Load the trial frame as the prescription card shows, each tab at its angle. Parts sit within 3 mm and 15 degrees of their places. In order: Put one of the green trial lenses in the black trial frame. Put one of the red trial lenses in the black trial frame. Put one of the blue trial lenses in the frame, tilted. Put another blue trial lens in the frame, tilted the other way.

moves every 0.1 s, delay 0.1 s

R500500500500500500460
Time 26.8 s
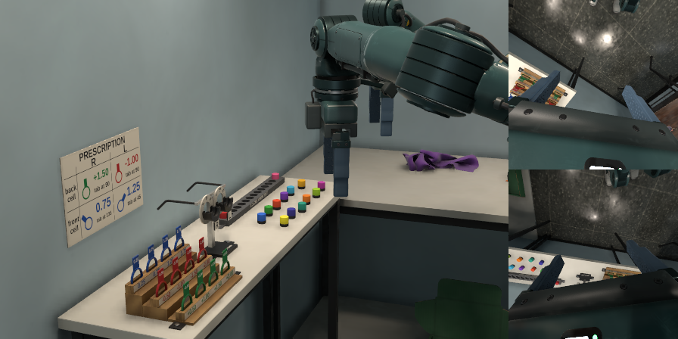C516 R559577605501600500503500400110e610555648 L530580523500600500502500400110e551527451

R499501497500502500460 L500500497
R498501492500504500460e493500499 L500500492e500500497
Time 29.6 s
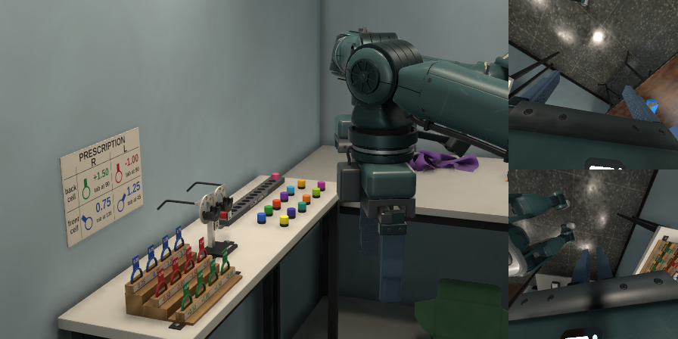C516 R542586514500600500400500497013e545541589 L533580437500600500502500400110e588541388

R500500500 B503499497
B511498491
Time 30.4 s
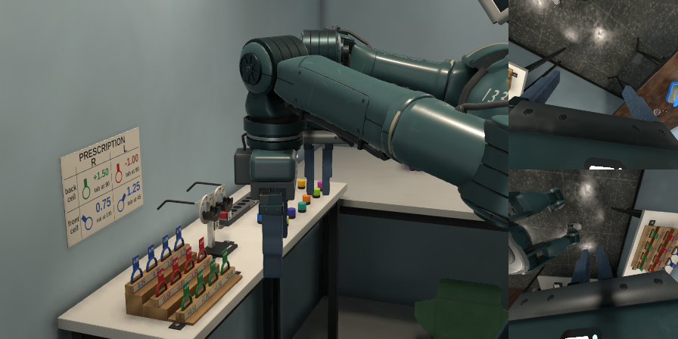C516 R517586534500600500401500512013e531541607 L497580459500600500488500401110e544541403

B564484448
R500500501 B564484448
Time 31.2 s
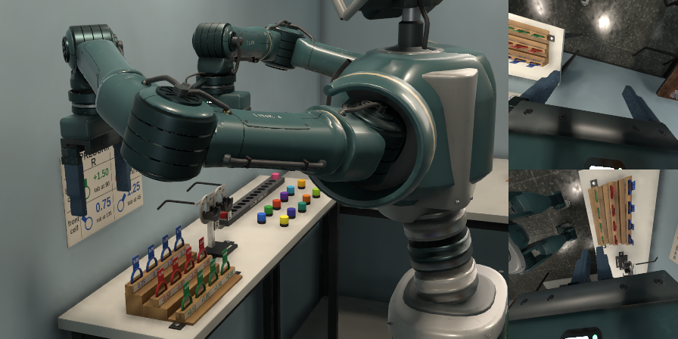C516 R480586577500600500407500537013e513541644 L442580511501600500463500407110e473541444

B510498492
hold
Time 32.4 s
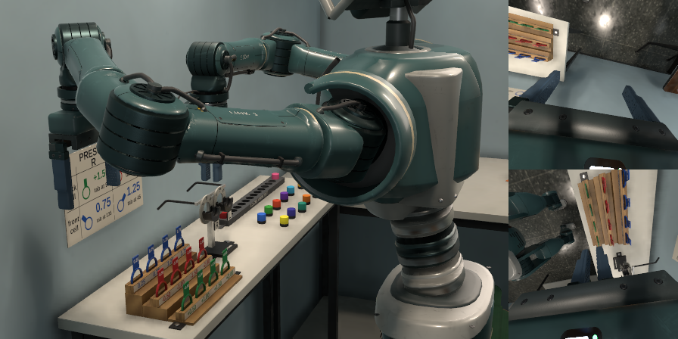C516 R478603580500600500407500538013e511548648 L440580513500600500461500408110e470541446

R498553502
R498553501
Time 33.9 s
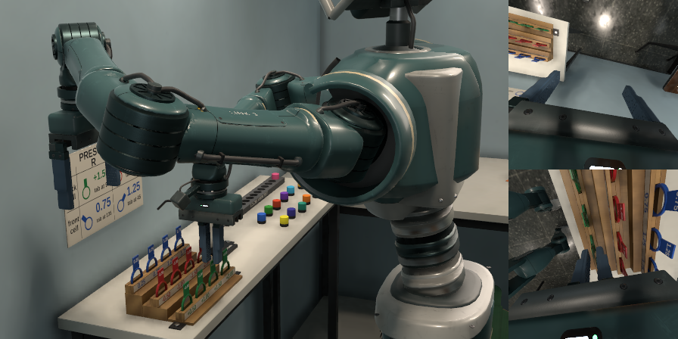C516 R478636581500600500407500538013e511567647 L439580513500600500461500408110e470541446

hold
R500500500500500500488
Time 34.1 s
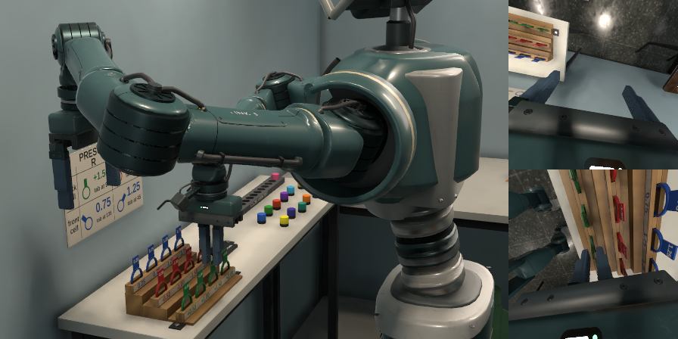C516 R478636581500600500407500538011e511567647 L439580513500600500461500408110e470541446

hold
hold
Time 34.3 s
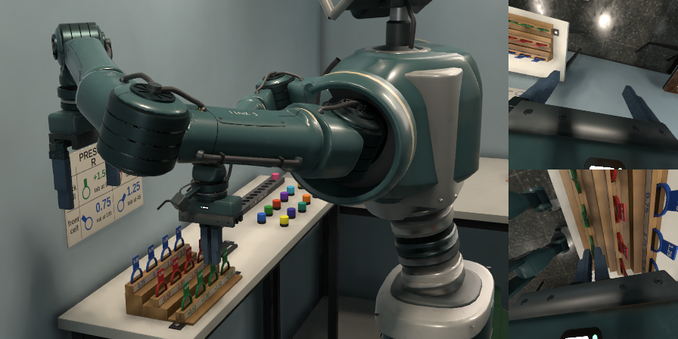C516 R478636581500600500407500538002e511567647 L440580513500600500461500408110e470541446

hold
hold
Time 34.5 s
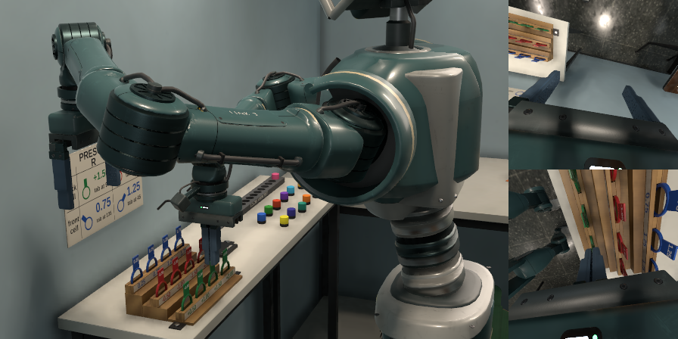C516 R478636581500600500407500538001e511567647 L439580513500600500461500408110e470541446

hold
R500491500
R500481500
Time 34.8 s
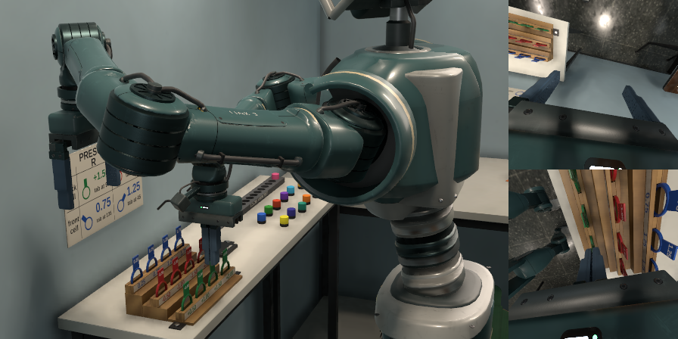C516 R478635581500600500407500538001e511567647 L439580513500600500461500408110e470541446

R500471500
R501464500
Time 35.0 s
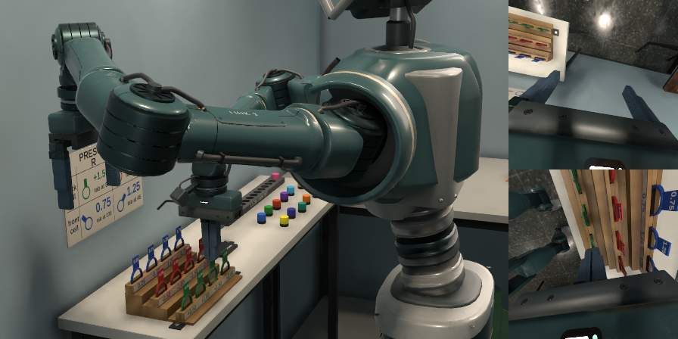C516 R478629581500600500407500538001e511564648 L439580513500600500461500408110e470541446

R501456500e500473503
R500451501
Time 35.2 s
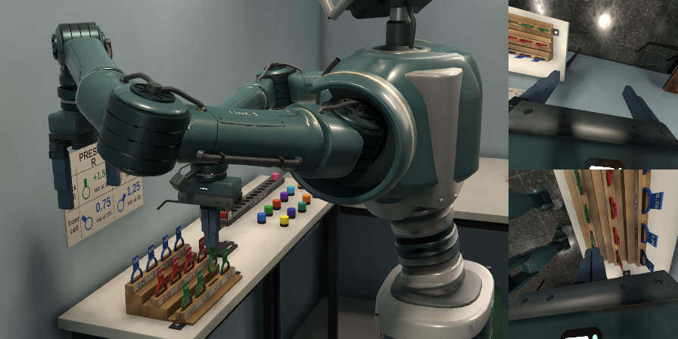C516 R478623581500600500407500538001e511559648 L439580513500600500461500408110e470541446

R500451506
R500454514
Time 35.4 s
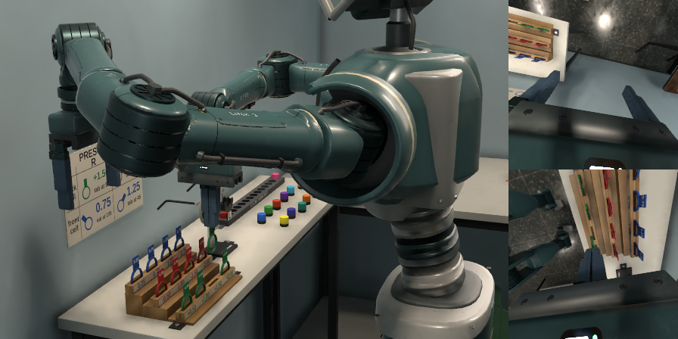C516 R478612582500600500407500538001e512553649 L440580513500600500461500408110e470541446

R498464528
R497476540
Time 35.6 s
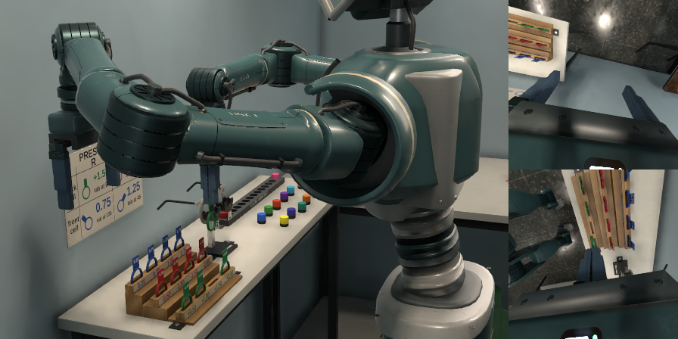C516 R477601587500600500407500538001e515549652 L440580513500600500461500408110e470541446

R497489548
R497496550
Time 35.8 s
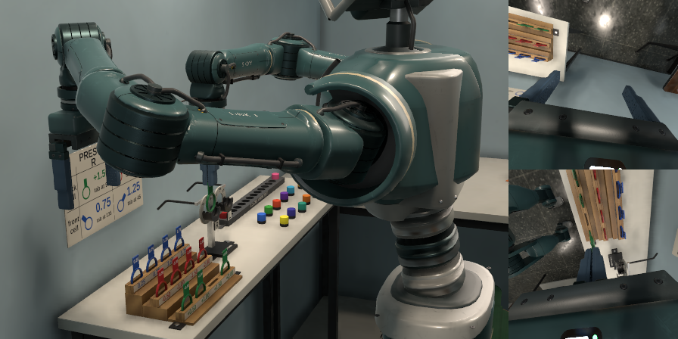C516 R477598597500600500407500538001e521548658 L439580513500600500461500408110e470541446

R496500551
R496500552
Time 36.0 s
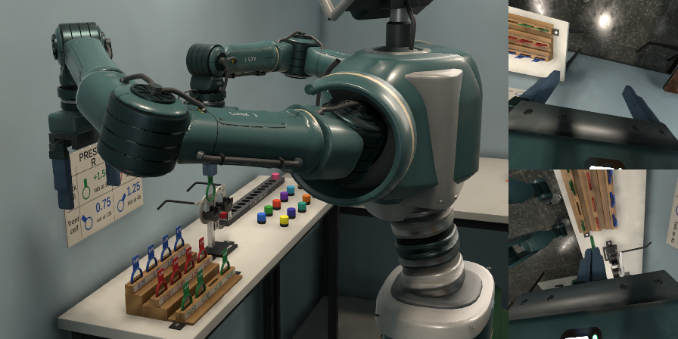C516 R476598606500600500407500538001e527549663 L439580513500600500461500408110e470541446

R497502548
R497504544
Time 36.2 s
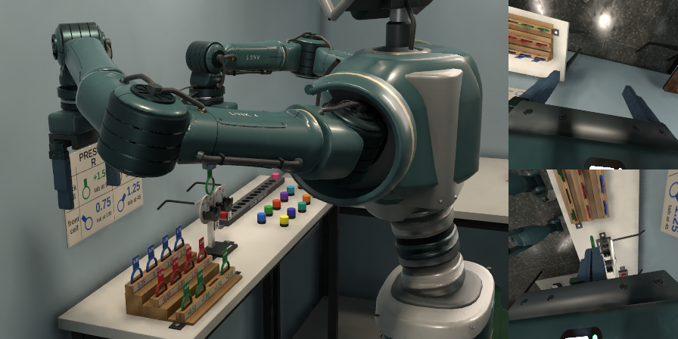C516 R475598619500600499407500538001e533550667 L440580513500600500461500408110e470541446

R498509529
R499513514
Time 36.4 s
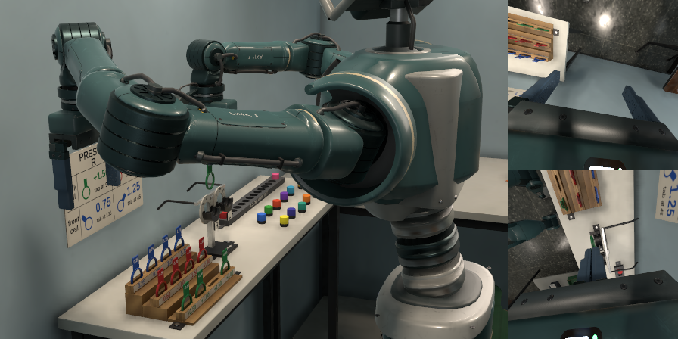C516 R475600626500600499407501538001e536551669 L440580513500600500461500408110e470541446

R499510504501500501500
hold
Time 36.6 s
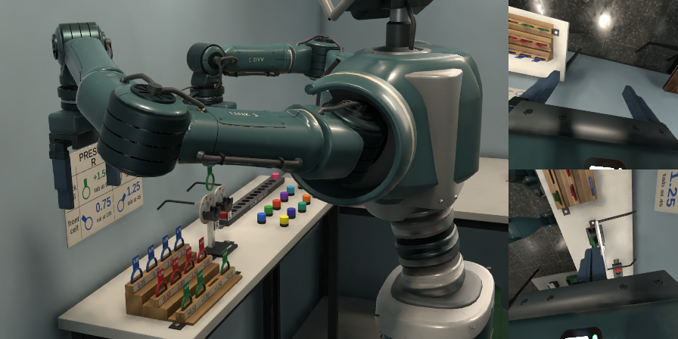C516 R475602627500600500407501538001e537553669 L439580513500600500461500408110e470541446

hold
hold
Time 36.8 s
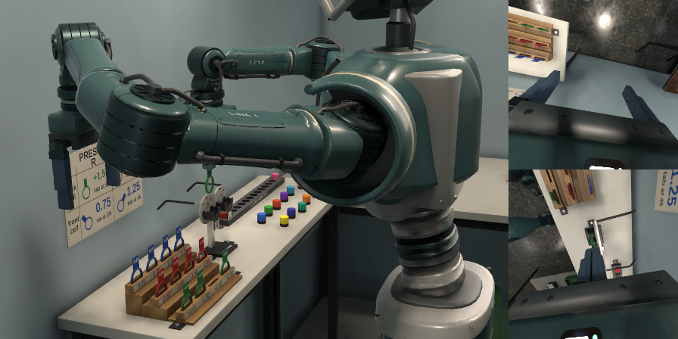C516 R475602627499600500407499538001e537553669 L440580513500600500461500408110e470541446

hold
R499509499e500499500
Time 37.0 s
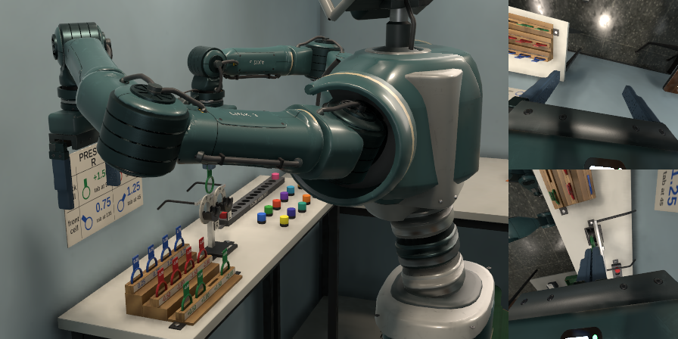C516 R475602627499600500407499538001e537553669 L439580513500600500461500408110e470541446

R499518500
R498521500
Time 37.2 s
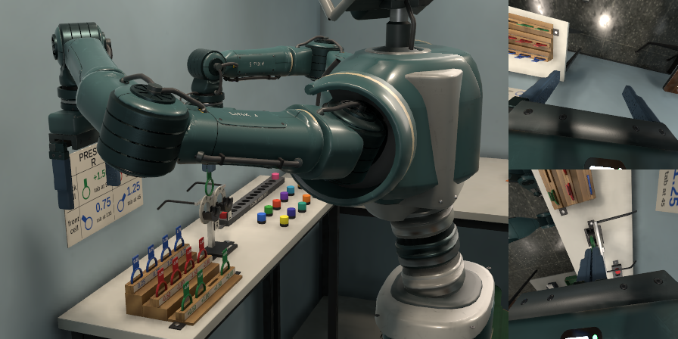C516 R474607627500600500407499538001e537553669 L440580513500600500461500408110e470541446

R498521501
R499518500
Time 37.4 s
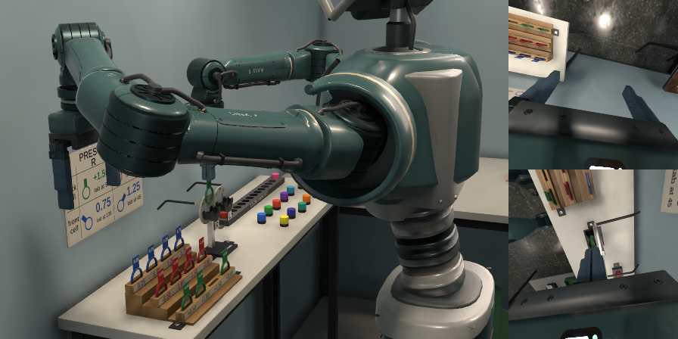C516 R474611627500600500407500538001e537555669 L439580513500600500461500408110e470541446

R500514500
R500511500
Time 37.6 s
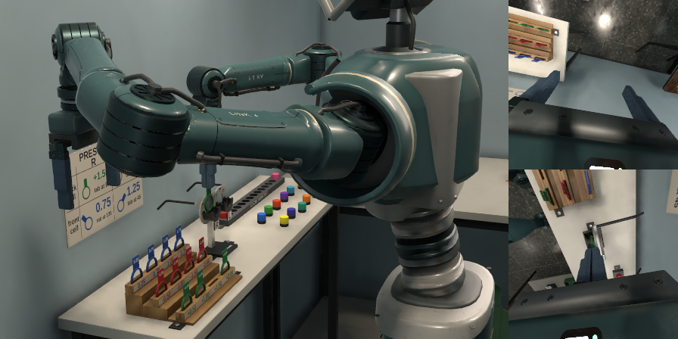C516 R474614627500600500407499538001e536556669 L439580513500600500461500408110e470541446

R500510500
R500507500
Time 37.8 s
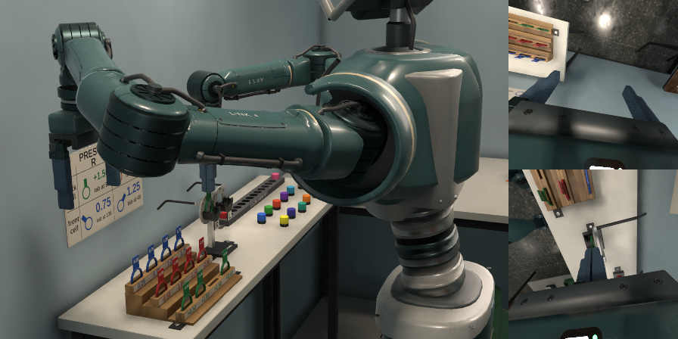C516 R474616627500600500407499538001e536557669 L440580513500600500461500408110e470541446

hold
R500501500
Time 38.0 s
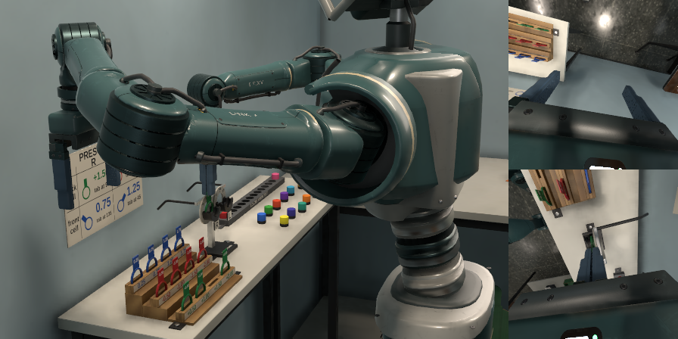C516 R474616627499600500407499538001e536558669 L440580513500600500461500408110e470541446

hold
R500501500500500499512
hold
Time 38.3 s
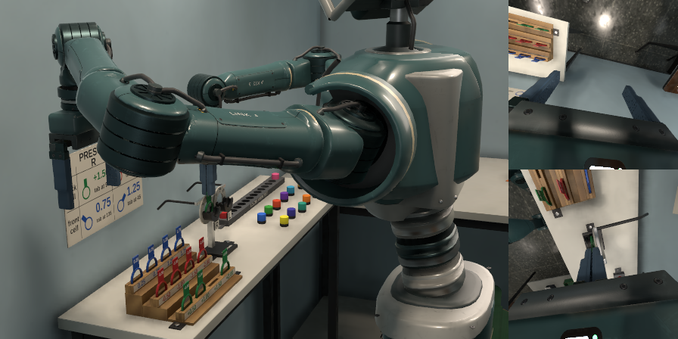C516 R474616627500600500407500538005e536558669 L440580513500600500461500408110e470541446

hold
hold
